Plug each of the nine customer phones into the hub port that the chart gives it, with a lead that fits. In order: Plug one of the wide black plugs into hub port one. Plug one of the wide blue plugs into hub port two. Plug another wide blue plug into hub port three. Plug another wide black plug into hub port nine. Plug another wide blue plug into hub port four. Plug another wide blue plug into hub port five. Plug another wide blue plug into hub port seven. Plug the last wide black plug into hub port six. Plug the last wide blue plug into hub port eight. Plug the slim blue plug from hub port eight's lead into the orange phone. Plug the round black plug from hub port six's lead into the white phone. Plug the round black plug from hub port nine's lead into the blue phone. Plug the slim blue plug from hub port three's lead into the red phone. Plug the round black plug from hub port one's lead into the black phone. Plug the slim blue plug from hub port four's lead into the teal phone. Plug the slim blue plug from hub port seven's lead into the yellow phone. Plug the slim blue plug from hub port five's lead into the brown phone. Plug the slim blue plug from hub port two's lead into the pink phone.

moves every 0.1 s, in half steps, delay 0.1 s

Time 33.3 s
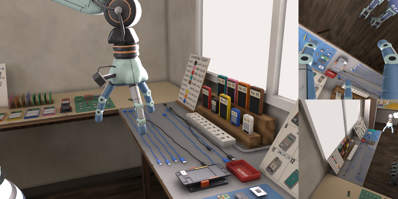C517 R486564413501600500462500593142t500418647i571541647m429541647e403476422

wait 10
B501501500
B504505500
B509509500
B514514500
B518519500
B522523500
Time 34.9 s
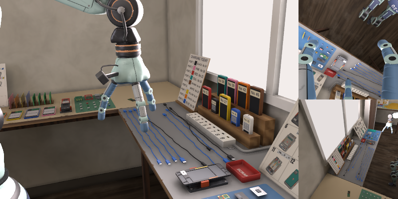C517 R488564417501600501462500593142t500418647i571541647m429541647e405476427

B525526500
B528529500
B530532500
B533534499
B535535499
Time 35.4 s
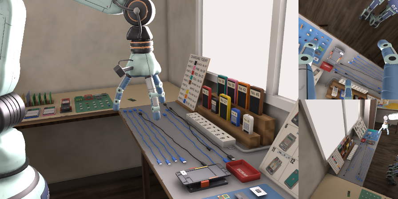C517 R496564436501600501462500593142t500418647i571541647m429541647e413476446

B535536500
B535537500
B535537500
B535536500
B533534500
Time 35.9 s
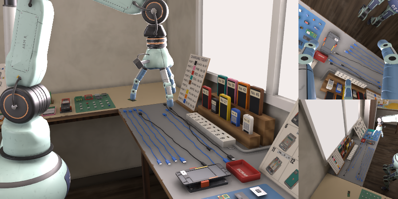C517 R506564462501600501463500593142t500418647i571541647m429541647e423476472

B531533500
B529531500
B526527499
B523524499
B519520500
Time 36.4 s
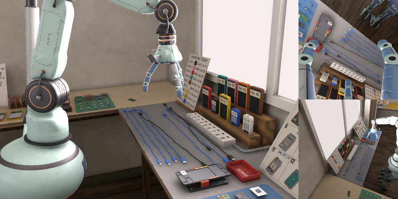C517 R516564485501600500463500593142t500418647i571541647m429541647e432476494

B515515500
B511511500
B507507500
hold
hold
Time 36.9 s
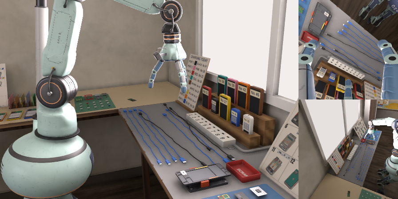C517 R520564495501600500463500593142t500418647i571541647m429541647e437476504

hold
hold
hold
R504506500500506500500t500507500i494497500m506497500
R510512497499512498500t500512500i490494500m510494500
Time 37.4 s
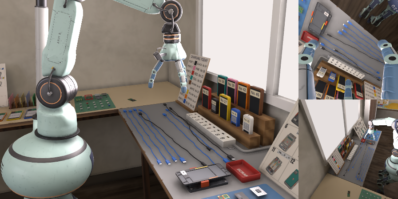C517 R520564495501600500463500593142t500418647i571541647m429541647e437476504

R518518495501520497500t500511500i490494500m510494500
R523526497501528497500t500509499i491495499m509495499
R528530496500534496500t500506500i491495500m509495500
R529532496500536496500t500505500i490495500m510495500
R530534493502538495500t500505500i490494500m510494500
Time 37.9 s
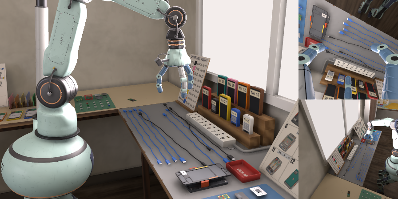C517 R525570494503600500484500599114t500434647i556532647m444532647e442477504

R530534493502538495500t500507500i490494500m510494500
R528534494500536496500t500508500i490494500m510494500
R529532496500536496500t500508500i490494498m510494498
R529532496500536496500t500508500i490494494m510494494
R529532496502536495500t500509500i490494490m510494490
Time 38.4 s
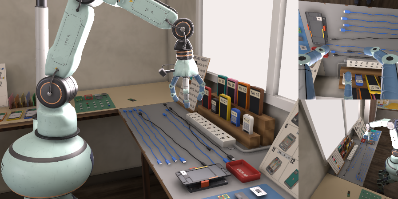C517 R533579492507600500519499598083t500444647i541524646m459524646e451481502

R529532496502536495500t500509500i489494488m511494488
R528534494500536496500t500512494i490494492m510494492
R529534496500536496500t500512490i491495496m509495496
R529532496500536496500t500512487i492495498m508495498
R531532495500536496500t500511491i490494499m510494499
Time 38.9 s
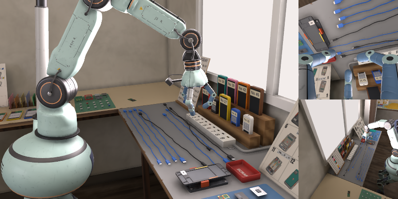C517 R542588491510599497552497585047t500462641i524514633m476514633e459485502

R528534494501536493500t500509496i495497500m505497500
R531534495501538493500t500506499i496498500m504498500
R529532496500536496500t500505500i497499500m503499500
R528532494500536496500t500504500i498499500
R528532494500536496500t500507500
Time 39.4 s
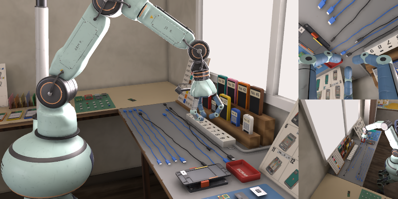C517 R550597490512599494578494562025t500475633i516509633m484509633e468491501

R529534496498536496500t500506500
R529534496496536497500t500505500
R529534496495536496500t500502499i496498498m504497498
R529534496495536496500i499500500m500499500
R529534496496538497500t500501500m499500500
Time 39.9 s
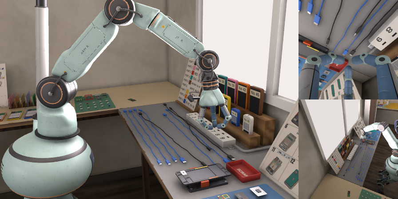C517 R558607488512598488595492531017t500483633i514508632m487508632e477499501

R529532496498536496500i502501501
R529534496497536495500
R528534494495536496500i501500500
R525538496496532497500
R521542498498526496500
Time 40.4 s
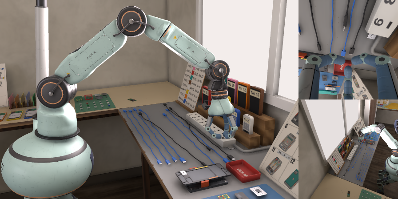C517 R566616486509598481599490497017t500484633i514508633m486508632e486509502

R512538498499516498500
R505528497499506498500
R502514499
R500504500500500500500
hold
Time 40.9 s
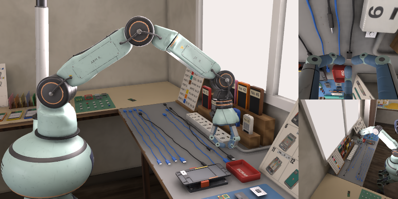C517 R570625486508597479598489484017t500484633i514508633m486508632e491517502

R500500500
R500502500
R503510501500504500500
R506522499500506500500
R506534499500506500500
R506538499500506500500
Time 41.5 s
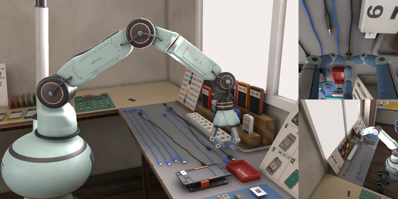C517 R570627486507598479598489481017t500484633i514508633m486508632e493519502

R504532498500504500500
R502524499
R500516500
R498514501
R498512501500500500500m500501503
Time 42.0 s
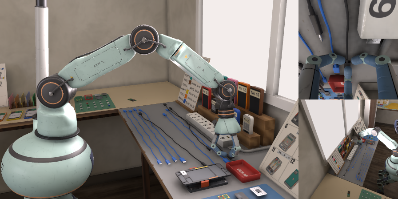C517 R571634485506597479597489478017t500484633i514508633m486508630e495524502

hold
Rm500501504
hold
Rt500505500i496498500m502499503
hold
Rt500505500i496498500
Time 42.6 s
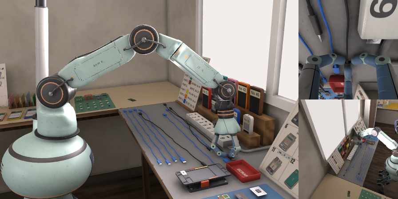C517 R571634485507597478597488478015t500485633i514508632m486508630e495524502

Rt500499499i496497500m502499502
R501514502t500499499i496497500m502498502
Ri496497500
Rt500502499i498499498m500501501
Rt500505498i496498496m502500500
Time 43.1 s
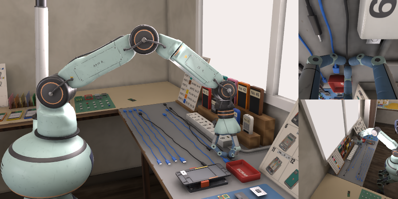C517 R571634485507597478597488478010t500485632i509505633m487506630e495524502

Rt500506497i494497495m505499499
Ri494496495
hold
R499508498t500504498m502499501
hold
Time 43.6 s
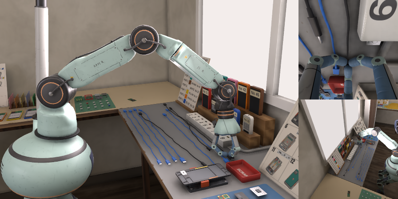C517 R571634486507597479597488478005t500488631i507506631m491505627e496524502

R499506498
hold
R499504498
hold
R499502498
R499500498
R499494498
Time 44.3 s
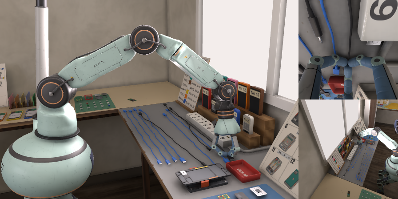C517 R571634486506597479597489478002t500489631i507505631m492505627e495524502

R499486498
R500472500t500502499i497497498m499501502
R500460500
R500456500i496497498
R500462500t500503499
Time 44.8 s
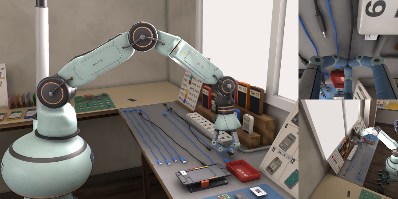C517 R571629486507597479597489478003t500490631i506505631m492505628e494520502

R500478500
hold
Rm501500501
hold
R500498500
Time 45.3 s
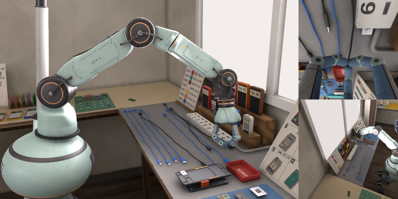C517 R571623486507597479597489478003t500490632i506505632m491505629e492518502

R500482496
R498462492
R495438487500498500500
R492422489501496502500
R482430505504488503500
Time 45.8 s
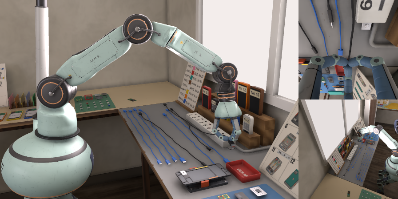C517 R571615484507597479597489479002t500490632i506505632m491505629e489513501

R476450527505480504500t500504498i495496496m501499500
R470468546507472508500
R464480556509466509500
R460484560511464508500
R460484560511464508500i494495495m502499499
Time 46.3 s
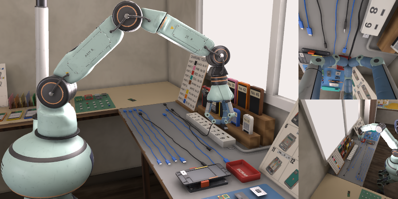C517 R563602492506599485600494500002t500490632i506505633m492505629e481503504

R462484561509464509500t500505498i493494495m503498499
R462484561509464509500t500505497i493494494
R462484561509464509500i494495495m502499499
R462486559509464509500t500505497i493494494m503499498
R462486561509466509500t500506497
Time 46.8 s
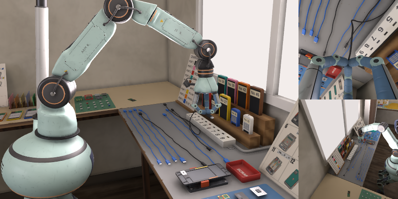C517 R552598509503600495594499534001t500491632i506505633m492504630e473495508

R464488565507466510500t500504498i495495496m501500500
R465494566506464511500t500504497i494494495m502499499
R467500570505464513500m502499500
R468502572502466512500i494495495
R471502572502466512500
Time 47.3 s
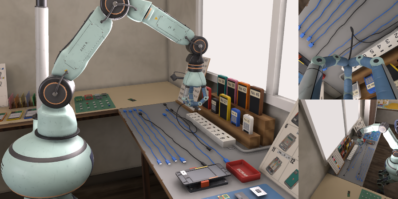C517 R542596528494600500577504564001t500491633i506505633m492504630e469493514

R469502573502464512500
R469502573502464512500
R469502573502464512500
R469502573502464512500
R469504573502464512500
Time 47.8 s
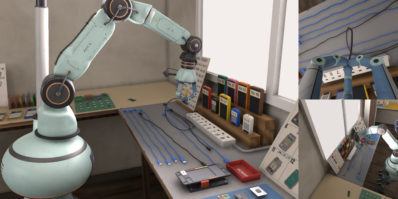C517 R533596548483599497551511586001t500491633i506505633m492504630e470496522

R469504573502466512500
R471508577503472510500
R473514585502480508500
R476520590502490504500
R480528590
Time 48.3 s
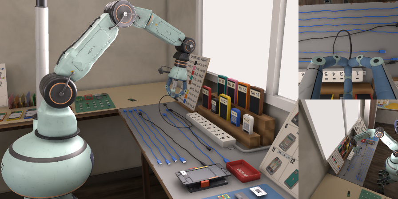C517 R524598569475597492523513596001t500491633i506505633m492504630e471501534

R495538566500500500500
R511548537t500505497i493494494m502499498
R532560501t500504497i494495495m502499499
R548568472
R549566469i494494495
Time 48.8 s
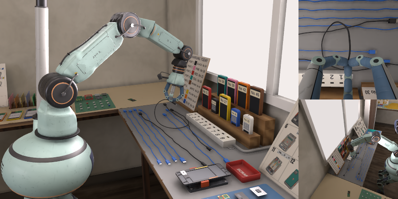C517 R525610583475596492521514597001t500491633i506505633m492504630e476512543

R543562479t500505497i493494494m503499498
R535550493i492494494
R528536501i493494494
R522516506502500492500t500504497i494495495m502499499
R519498506507500483500
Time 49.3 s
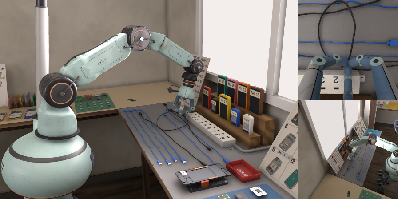C517 R536625579474596492521514597001t500491633i506505633m492504630e485526543

R516486505507500476500
R517482507509500470500t500505497i494494495
R517486507510500467500t500503498i496496496m500501500
R516490505511500465500
R515494503510500463500
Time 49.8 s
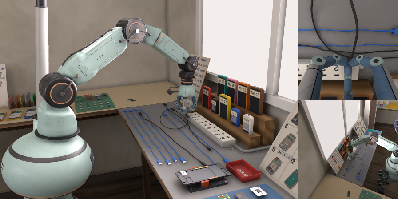C517 R541622581497600499523501597001t500491633i506506634m492504630e480516541

R513494502510500463500i495495496m501500500
R511496503509500466500t500504497i494494495m502499499
R509498504508500473500t500503498i495495496m501500500
R504498503506498486500
R500498500500500500500
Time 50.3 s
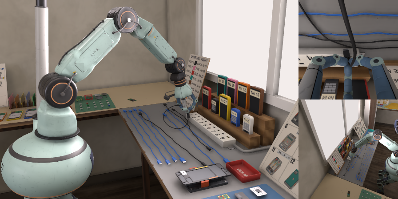C517 R545621582528596508521485597002t500491633i506506634m492504631e473506539

R499490498494500514500
R496480497491500525500
R504472500494500531500t500504498m501499499
R517470507496500531500i494494495m502499499
R533478514500500530500t500505497i493494494m503499498
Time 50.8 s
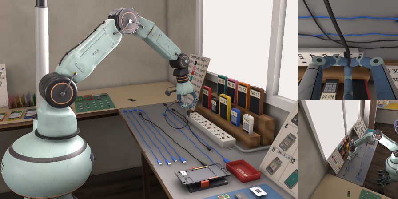C517 R545617582514599504523492597001t500491633i506506634m492504631e475508539

R543490516503500526500t500505497i493494494m504498498
R539498513503498519500t500506496i492493493m505498497
R527500508504498512500
R514500504501500506500t500505497i493494494m504499498
Rt500503498i495495496m502500499
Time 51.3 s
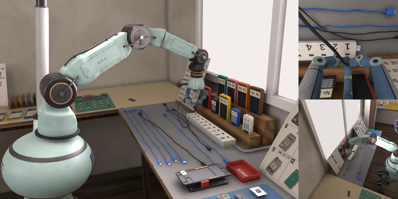C517 R554614585493600506523496597000t500492632i505505633m492504631e486524541

Ri496495497m501500500
R500500500502500499500
hold
Rt500503498
hold
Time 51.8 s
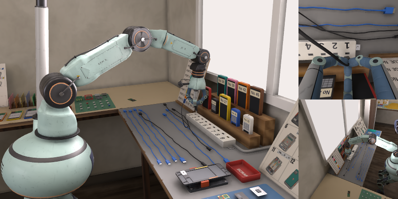C517 R554614585493600506523495597000t500492633i505505634m492504631e486525541

hold
hold
hold
hold
hold
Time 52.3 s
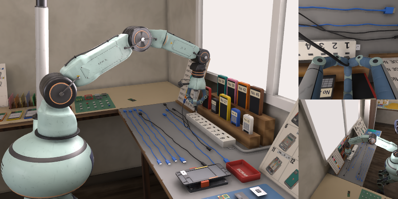C517 R554614585493600506523495597000t500492633i505505634m492504631e486525541

hold
R496502502498508501500
R494506506499518503500
R492508507499520503500
R493508504499518503500
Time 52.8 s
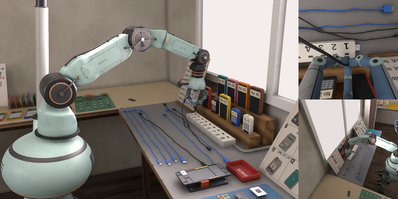C517 R553614586492599506529496595000t500492633i505505634m492504631e486525541

R495506503500512500500
R498506501
R500506500500500500500
R500508500
R500506500
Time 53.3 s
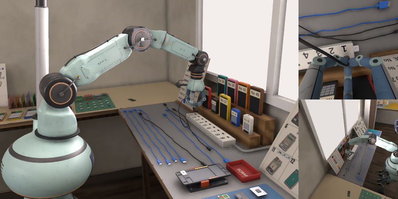C517 R552616587492599507538497593000t500492633i505505634m492504631e486525542

R502506499
R504504500
R507502501
R509502500
R508502498i495495496m502500499
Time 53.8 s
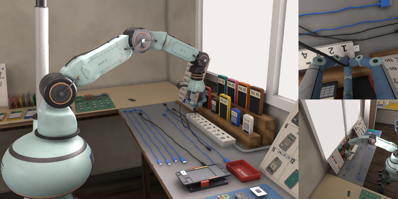C517 R553617587492599507538497593000t500492633i505505634m492504631e487527542

R509504500t500504498i494495495m503499498
R509504500i494494495
R504508500t500505497i493494494m504498497
R502512499m505498497
R500510500t500506496i492493493m505498496
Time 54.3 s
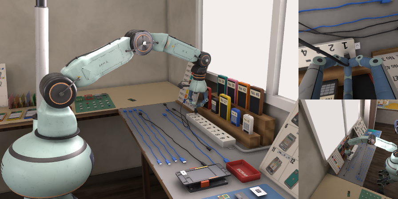C517 R555617587492599507538497593000t500492633i505505634m492504631e488529542

hold
hold
Rm505498497
hold
hold
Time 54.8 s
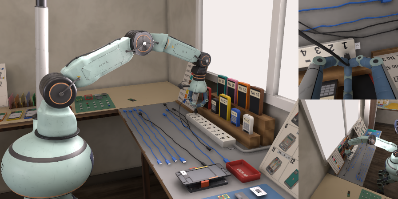C517 R555618587492599507538497593000t500493632i505506633m492504630e488529542

R500500500
R500494500
R500488500t500505497i493493494m504499498
R500484500t500503498i495495496m501500499
Rt500503499i496495497m501500500
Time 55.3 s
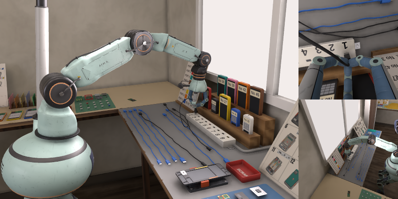C517 R555617587492599507538497593000t500493632i505505633m492504631e488529542

Rt500503498i495495496m502500499
Rt500503498i496495496m501500499
hold
hold
hold
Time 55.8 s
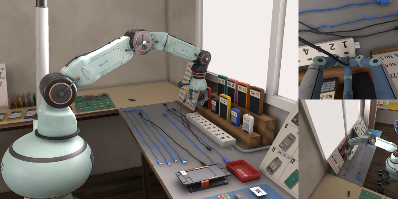C517 R555615587492599507538497593000t500493632i505505634m492504631e487528542

hold
R494500501500510500500
R489502501498518501500
R488500502499520503500
R489502501499520503500
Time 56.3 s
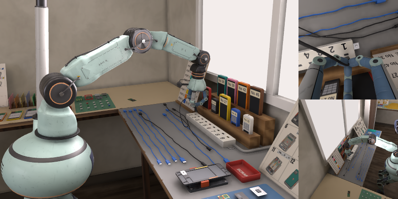C517 R554616587492599507546498589000t500493632i505505634m492504631e487527542

R494504501500512500500
R498506501500504500500
R500506500
R500508500
R500508500
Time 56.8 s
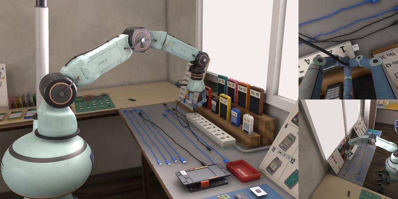C517 R552617587492599507552498585000t500493632i505505634m492504631e486526542

R502506499
R504504498i495495496m502499499
R508504498m503499499
R509504500t500504498i494494496
R509504500
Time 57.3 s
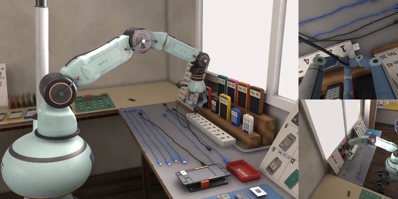C517 R553618587492599507552498585000t500493632i505505633m492504631e487527542

R510504497
R510506497i494494495
R506510499m504499498
R502514499t500505497i493493494m504498497
Ri492493494m505498497
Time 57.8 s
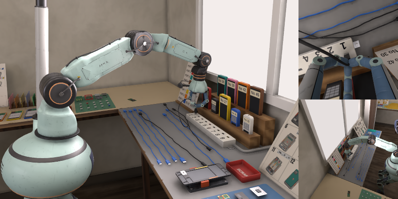C517 R555618587492599508552498585000t500493632i505506633m492504631e488529542

hold
R500510500
hold
hold
R500504500
